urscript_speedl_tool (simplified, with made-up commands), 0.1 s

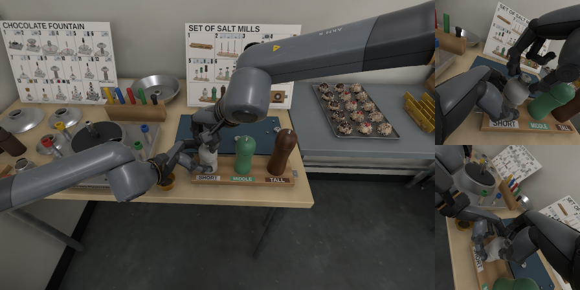R -28 402 361, -1 100 0, -62 -1 78, 31, tips 17 23 123, 26 71 125, 6 70 125, -13 41 66. L -34 470 362, 86 50 13, 18 -4 -98, 55, tips 17 -11 124, 27 -82 125, 6 -83 125, -13 -40 67. Base. Head 0 49. Camera 1394, 0 75 66, 100 0 0

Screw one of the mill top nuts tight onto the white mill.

right: speedl(in_tool([0.000, 0.000, 0.000, 0.00, 0.00, 0.00]), a=5)
right: rq_move(189)
right: set_thumb([0.001, 0.041, 0.000])
right: set_index([-0.004, -0.030, 0.000])
right: set_middle([0.000, -0.025, 0.000])
right: set_ring([0.000, 0.000, 0.000])
left: speedl(in_tool([-0.002, -0.001, -0.002, 0.00, 0.00, 0.00]), a=5)
left: rq_move(123)
left: set_thumb([0.000, -0.035, 0.000])
left: set_index([-0.005, 0.041, 0.000])
left: set_middle([0.000, 0.041, 0.000])
left: set_ring([0.000, 0.000, 0.000])
set_base([0.000, 0.000, 0.00])
set_head([0.00, 0.00])
